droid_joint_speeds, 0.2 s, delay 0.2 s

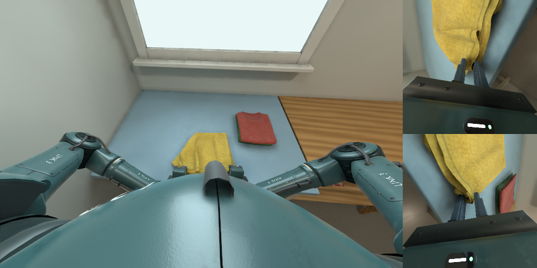R joints 59 28 -126 116 -7 -86 32, 361 -105 33, 74 2 -67, 67 -1 74, 21. L joints 53 29 -123 117 -11 -90 29, 341 106 29, 75 1 -67, -67 0 -75, 18. Torso joints 495. Base. Head 5 52. Camera 104 7 616, 61 5 -79, 9 -100 0

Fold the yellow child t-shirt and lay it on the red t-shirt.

[-0.03, -0.01, -0.02, -0.01, -0.03, -0.01, 0.01, 0.93, -0.03, -0.03, -0.01, -0.03, -0.02, -0.03, 0.00, 0.94, 0.000, 0.000, 0.000, 0.00, 0.00, 0.00]
